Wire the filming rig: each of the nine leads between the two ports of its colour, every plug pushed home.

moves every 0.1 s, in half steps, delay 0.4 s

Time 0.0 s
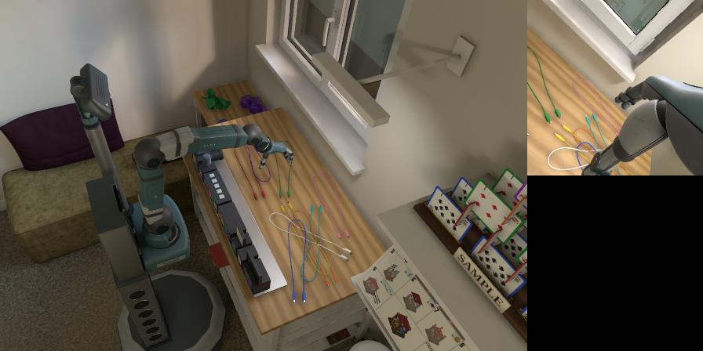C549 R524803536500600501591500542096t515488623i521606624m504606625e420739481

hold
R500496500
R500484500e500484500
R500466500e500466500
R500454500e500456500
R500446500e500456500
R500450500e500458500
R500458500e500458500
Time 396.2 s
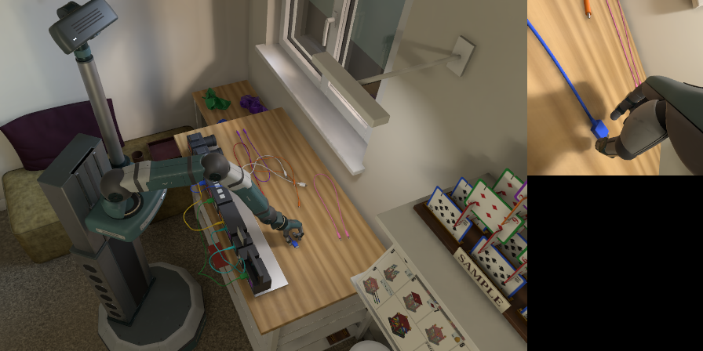C549 R551887499521593470584499554020t515522625i515571625m507543574e470763490

Rt500506500i500495500
hold
Ri500495500
R500502500t500506500i500494500
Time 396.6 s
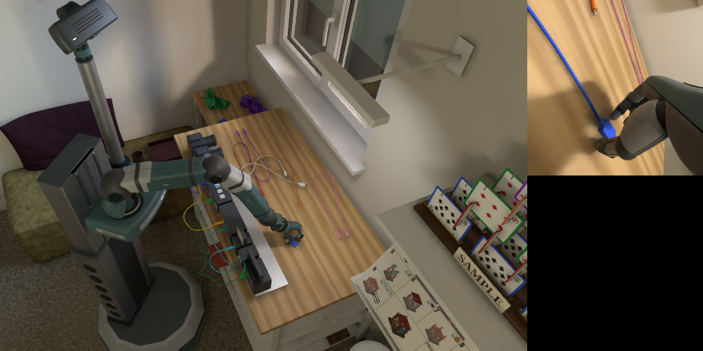C549 R551890499521593469584499554020t515522625i515571625m507543574e470766490

Rt501506500i500495500
Rt501506500i501494500
Rt501506500i501494500
Rt501503499i500498499
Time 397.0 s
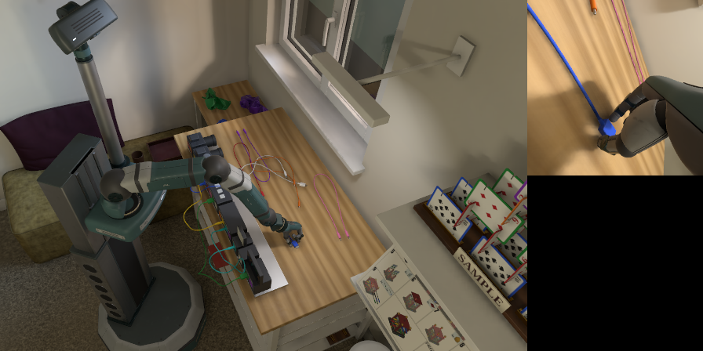C549 R551890499520593469584499554014t514526625i515566626m507543574e470766490

Rt501507498i500495498m500500499
Rt502508497i501493497m500500497
Rt502509498i501493498
Rm500500497
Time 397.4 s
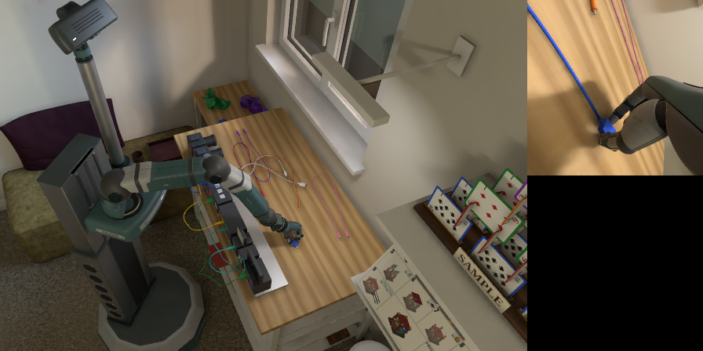C549 R551890499521593469584499554008t514530625i516562626m507543574e470766490

Rm500500497
Rm500500497
hold
R500498500m500500497
R500492500
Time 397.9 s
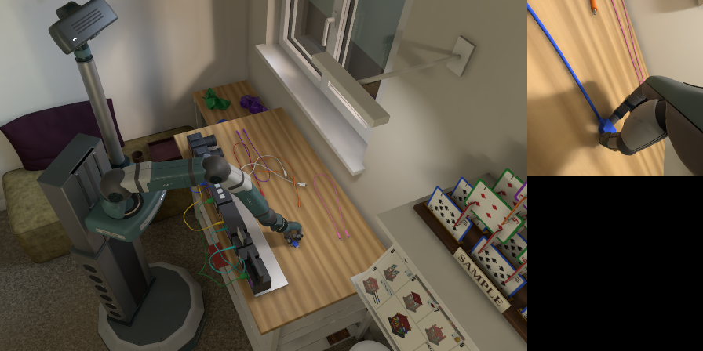C549 R551890499521593469584499554007t514531625i515561625m507543571e470766490

R501478504t501506498m500500497
R504460510499496498500t501505499i501496499m500501499
R510448520495490494500
R516444534489482488500i501495499m500500501
R521452542483472483500m500500502
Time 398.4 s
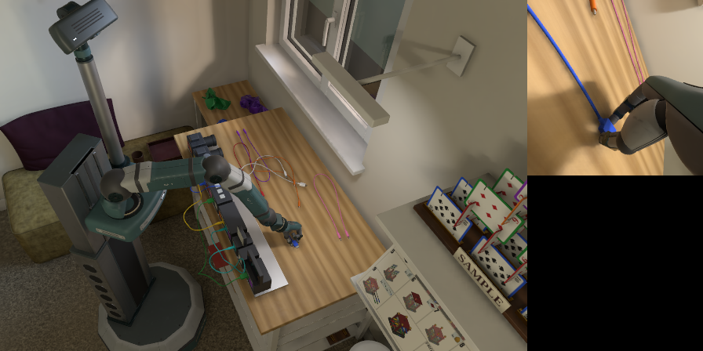C549 R551890499520593469584499554007t515531625i515562625m507544567e470765490

R518470545477466477500
R517490544473464473500
R516504542474466470500
R519516542475470471500
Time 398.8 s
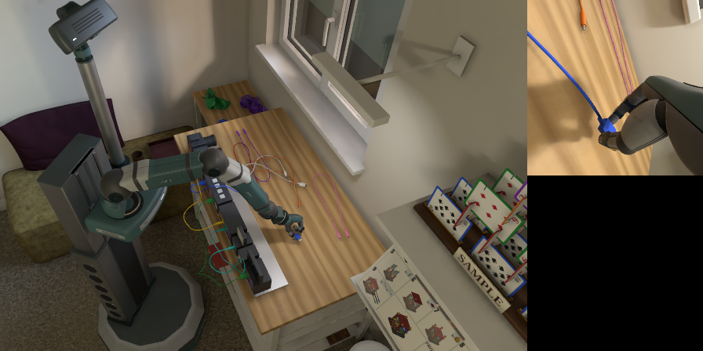C549 R553879503527591468580498560007t515531625i516562625m507544566e468758492

R521526545480476477500
R519538542487482485500
R514544531493490492500
R507544517497496497500
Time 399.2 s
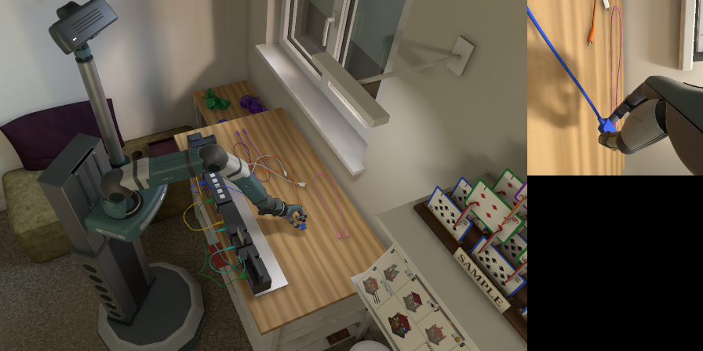C549 R558875512552576462561498579007t515531625i516562626m507544568e468760497

R502540506
R498536501500498497500
R496528501496496493500
R497518503495496491500
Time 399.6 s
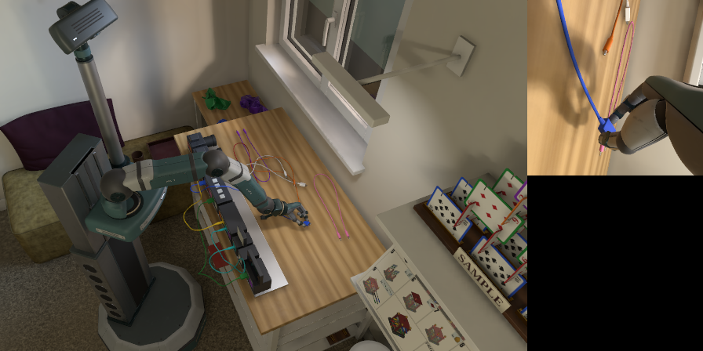C549 R562881520566565462550500586007t515531625i516562626m507544568e469772501

R498510501495496491500
R498506501496496493500
hold
hold
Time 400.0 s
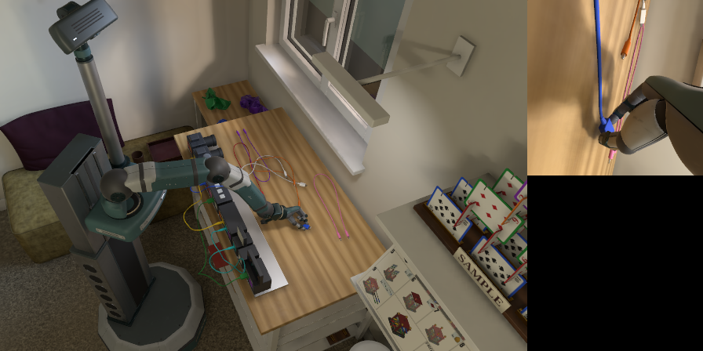C549 R563889521568563462549500587007t515531625i516562626m507544568e469780502

R499502498500500500500t501508498i501493498
R498502501t501512497i501489497m500500498
Rt502514496i502487496m500500497
Ri502487496
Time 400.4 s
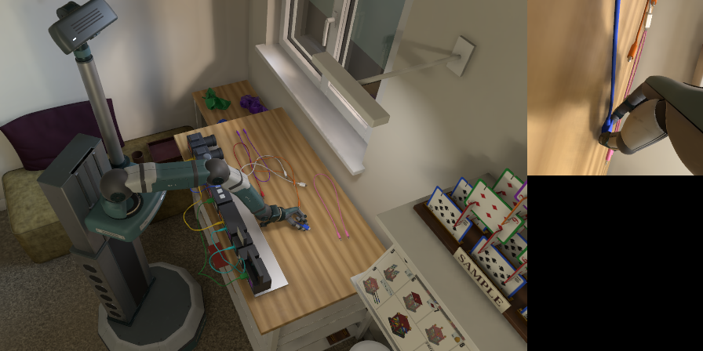C549 R563891521572558462546500589007t514531625i516562626m507544568e469782502

R500502497m500500497
Rm500501498
R500500500
R500494500
R500486500
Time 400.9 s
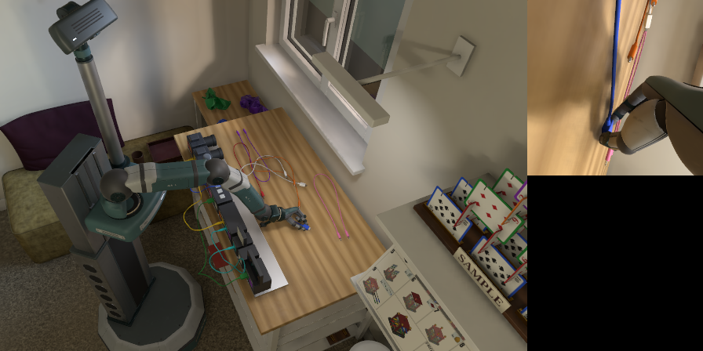C549 R563891521573557462546500589007t514531625i515561625m507544565e469782502

R496470501t501509497i501491497
R488456505t501506498i501494498
R475438517503498500500m500499501
R457424527503496500500
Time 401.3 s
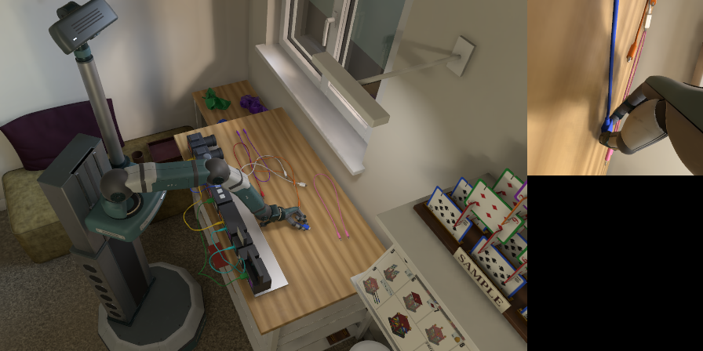C549 R563890521573558462546500589007t514531625i515561625m507545563e469782502

R440414537504494499500t501508498m500499502
R429408544506492500500t501509498i501492498m499500501
R426404546507492502500t501510498i501491498m499500499
R423404546507492502500t501511497i502489497
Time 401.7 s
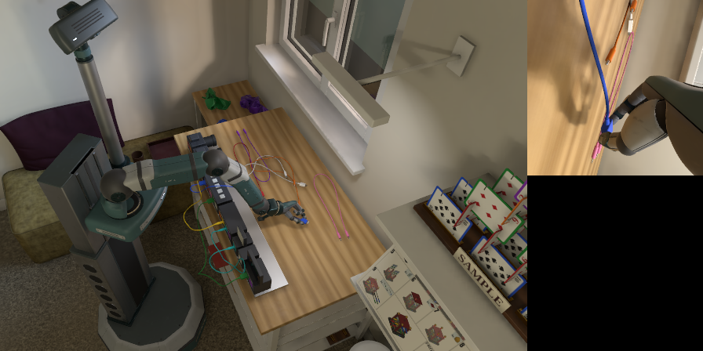C549 R559880524573558464545499589007t514531624i515561625m507545564e468772503

R416414544504490502500t501512497i502488496m500501498
R409424542501488504500t501513496i502487495
R400438540499486508500
R390448541496484511500i502487496
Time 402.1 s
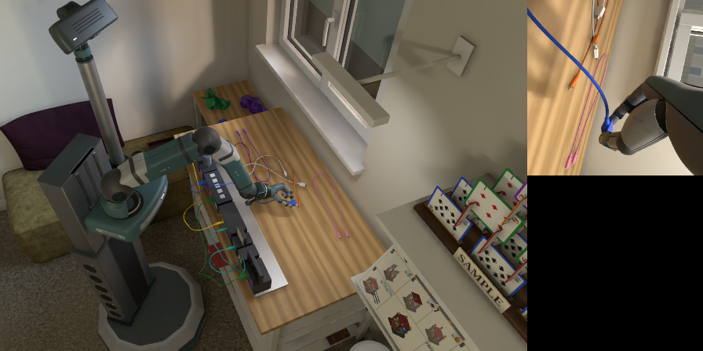C549 R544860534575560471540495592007t515531624i515562626m506544564e462749508

R384458538494482511500
R381462538494482511500
R381462538492480512500
R380462539492478512500
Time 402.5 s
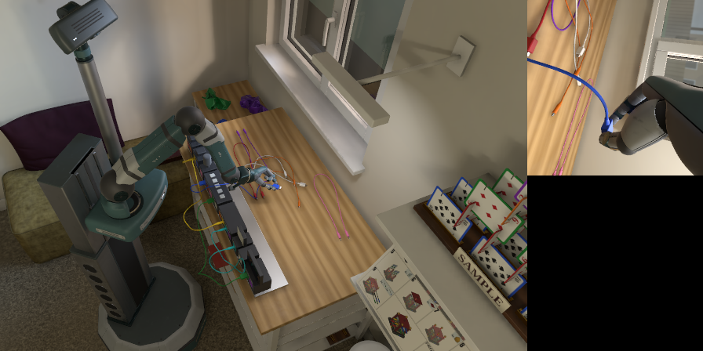C549 R523844543575563478531496595007t514531624i515561625m506545563e449730511

R378462540492478512500
R378464540492476512500
R378468540492474509500
R377476542492470507500
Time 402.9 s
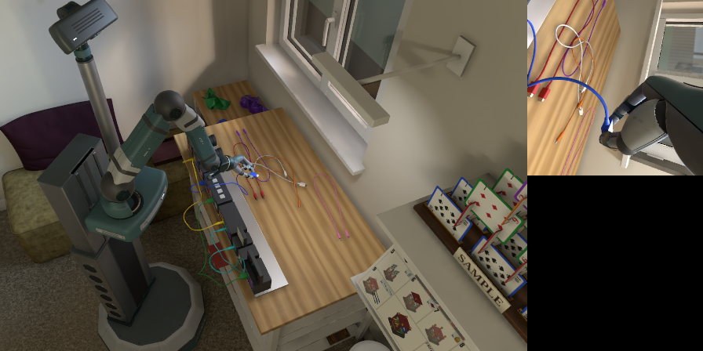C549 R498836551572568486517503599007t514531624i516561625m506545563e434716512

R375488546494468505500
R374498550495466504500
R376504553497464500500
R376504556497462500500
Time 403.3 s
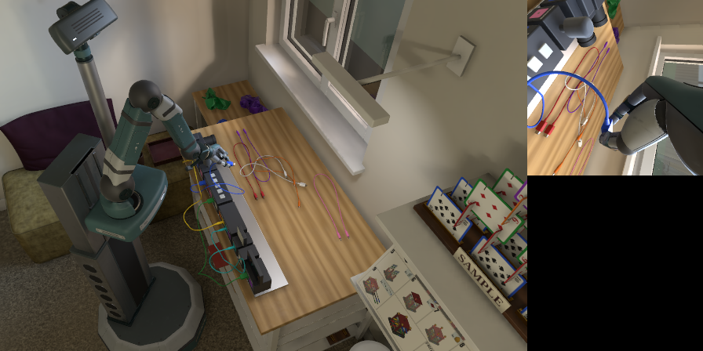C549 R472829559569572495498509600007t514531624i516561625m506545563e417705510

R376502559497462500500
R372504557497462500500
R371508550497462500500
R374514544499462498500
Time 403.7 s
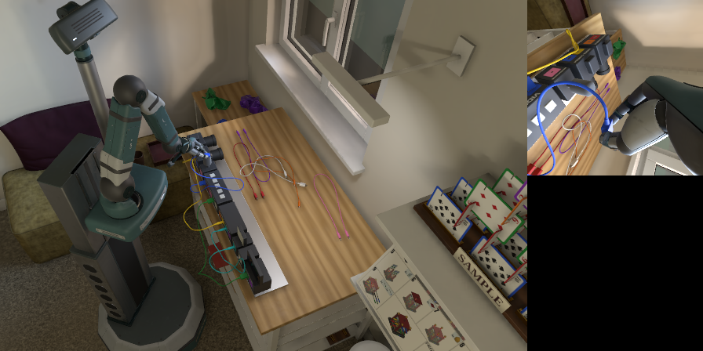C549 R449828568569572508476512596007t514532624i516561625m506545563e406702511

R393534538507466496500
R417560539515472492500
R449590536523480490500
R478608533532486488500
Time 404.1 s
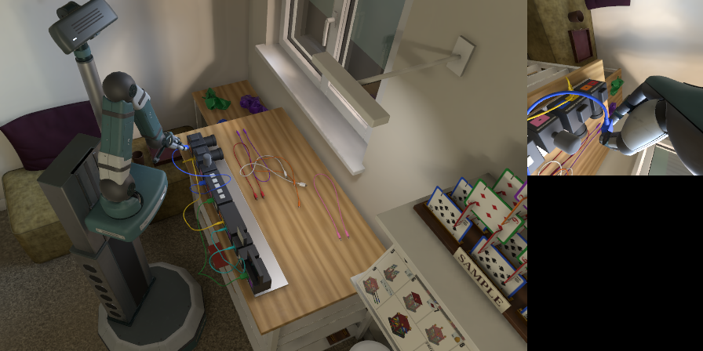C549 R424829580565572525451514586007t514532624i516561625m506545563e397701515

R499604523536494487500
R512592514538498488500
R520576504535502488500
R523562496530504489500
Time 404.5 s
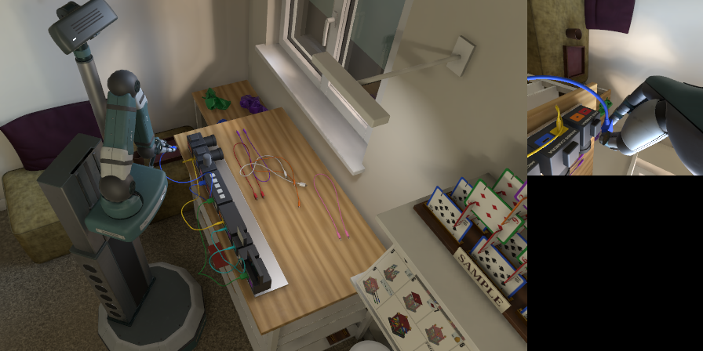C549 R407843589562563546435509576007t514532624i516561625m506545563e394713534

R517542493523504493500
R510526494514502495500t503511497i502489496
R506514498t502507499i501492498
R502506499503500500500t502506499i501494498m500500501
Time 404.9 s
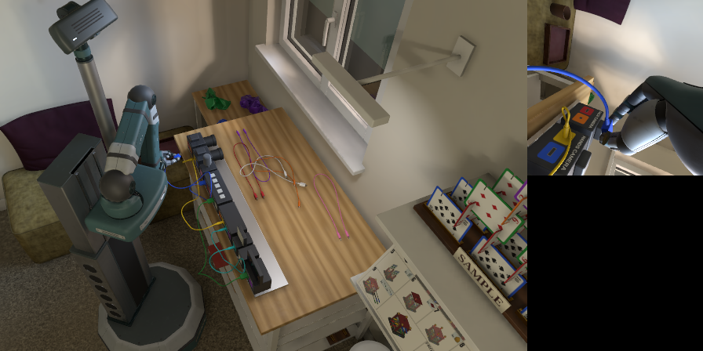C549 R410859593566546559435496576007t514532624i516561625m506545563e398745558

Rm500499502
R500500500500500500500
R502500499500500500500m500499502
R504510502505502503500
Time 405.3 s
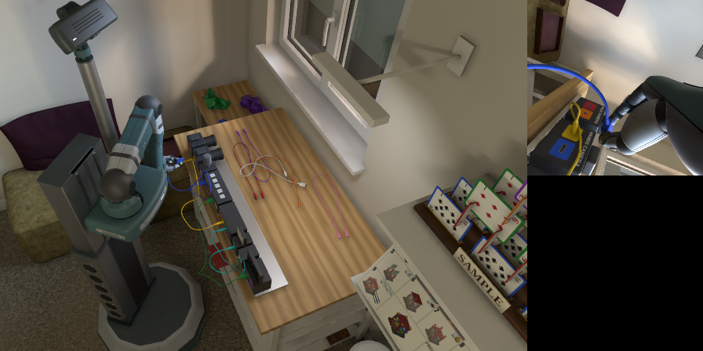C549 R413865592569536563436490576008t515531625i516561625m506545563e401760562

R508522503512504508500
R515538505520508514500
R521548506526508517500
R526544509522508513500
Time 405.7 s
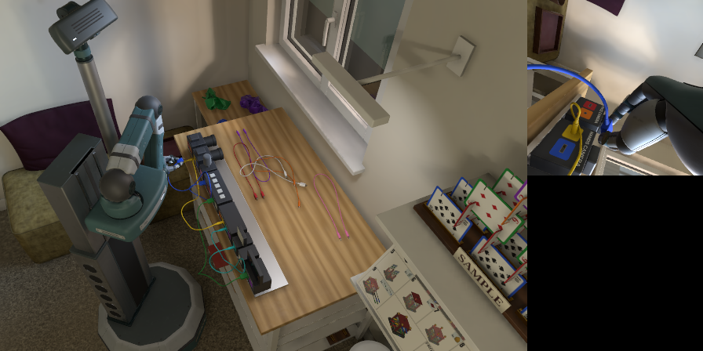C549 R413866592569536563436489576007t515531625i516561625m506544565e401761562

R528532510515508508500t500508498i500492498
R525520510t500507498i500494498m500501500
R517510507501504502500
R508504503500502500500
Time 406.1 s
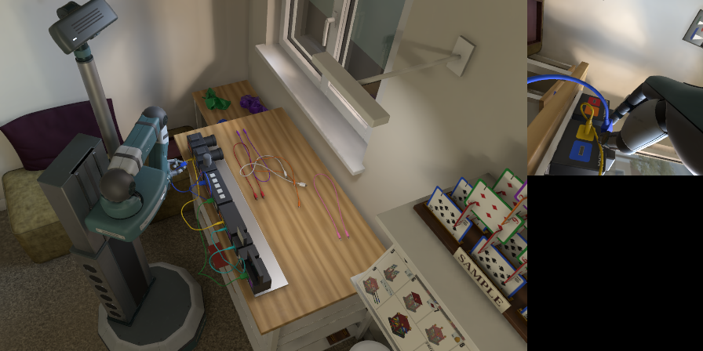C549 R417874593569533564443471576007t515531625i516561625m506544565e404774563

hold
hold
hold
hold
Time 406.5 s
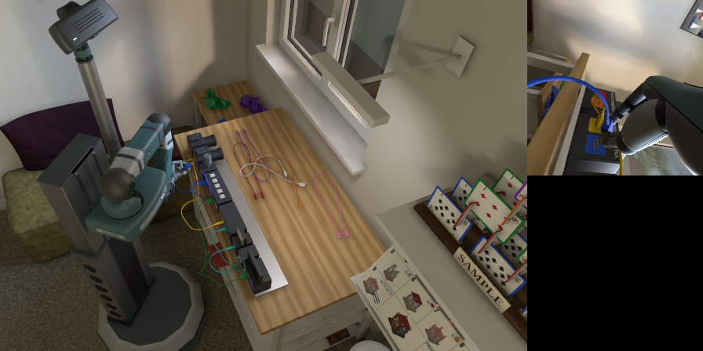C549 R421878595571532563446466577007t515531625i515562625m506545565e407782563

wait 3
Rt501510497i502490497
Rt501513496i502487496m500500499
Ri502486496
Rm500500498
hold
hold
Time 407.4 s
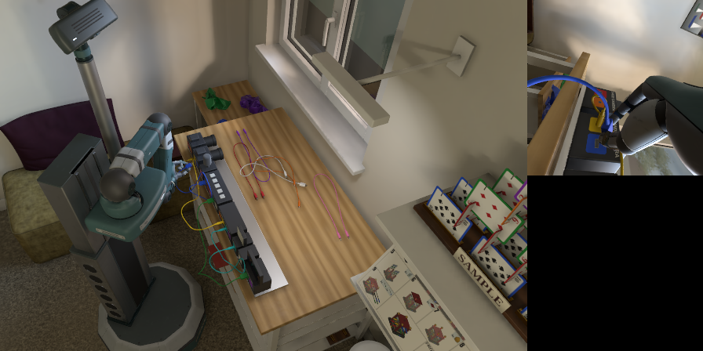C549 R421878595571532563446466577007t515531624i516562625m506545565e407782563

R501498502486500505500
R502498506470500508500
R504496507457500511500t501514496i502486495
R507496508449502515500t502517495i503483494
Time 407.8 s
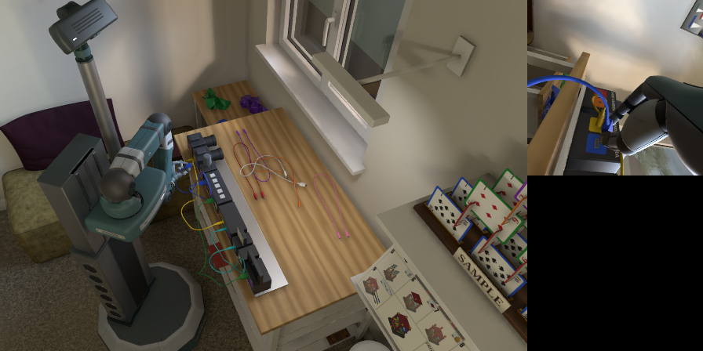C549 R421878595571532563446466577007t514531624i515561625m506545563e407782563

R507496508454502514500t502520494i503481493
R504496507464500510500t503523492i504478491
R501498504478500506500t503525491i504476490
Rt503527489i505473488
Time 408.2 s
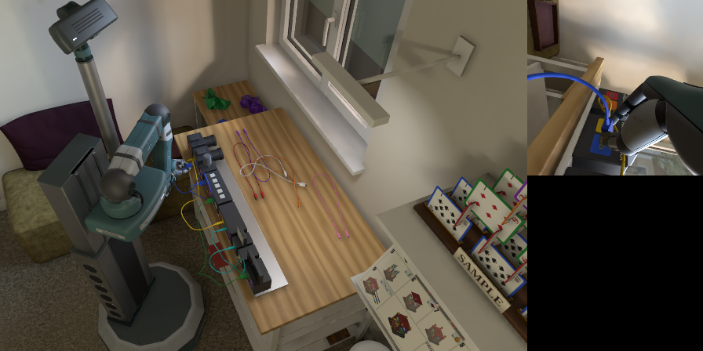C549 R422878596569547556448479583007t514531624i515561625m506545563e407770562

Rt503524491i502476490
Rt506516495i497484493m500501499
Rt508511497i497488495
Rt509511497
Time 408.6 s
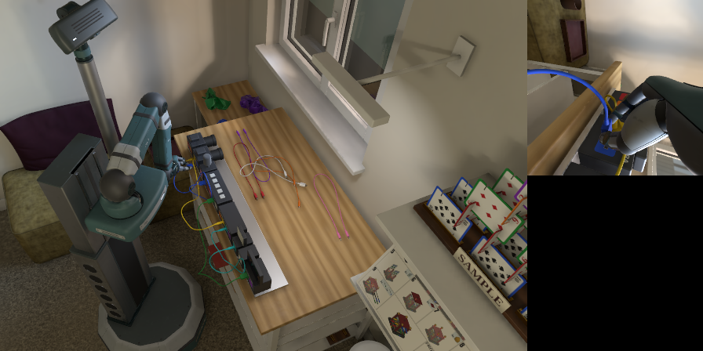C549 R423878597565564540449497586006t514532624i518561625m506545563e407754559

hold
Rt504513496i502488496
hold
Rt500513496
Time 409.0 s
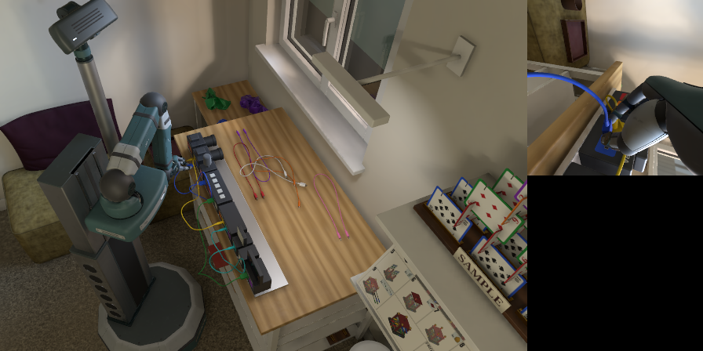C549 R423879597565565540449498586007t513532624i516561625m506546562e407754559

hold
R503500500497500500500
R507498505495498497500
R512498508490498495500
